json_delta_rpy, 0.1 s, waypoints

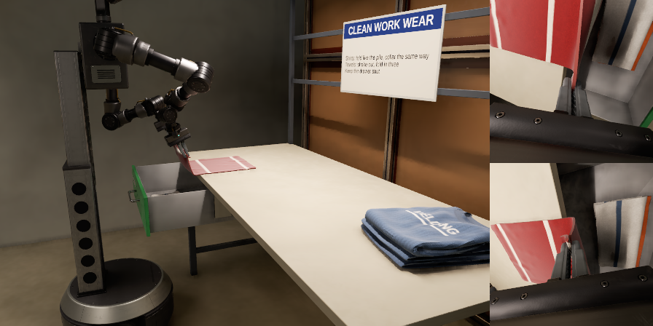R 374 -131 924, 37 5 -93, -92 -10 -37, 5. L 349 125 954, 37 -1 -93, -93 2 -37, 3. Base. Camera 103 -1963 1340, 29 93 -24, 95 -30 -1

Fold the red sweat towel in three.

{"right": {"position": {"x": -4.0, "y": -0.3, "z": 1.7}, "rotation": {"roll": -0.1, "pitch": -0.1, "yaw": 0.0}, "grip": 0.00}, "left": {"position": {"x": -4.4, "y": -0.2, "z": 2.1}, "rotation": {"roll": -0.1, "pitch": -0.5, "yaw": 0.0}, "grip": 0.05}, "base": {"forward": -0.4, "left": 0.0, "turn_left": 0.0}}
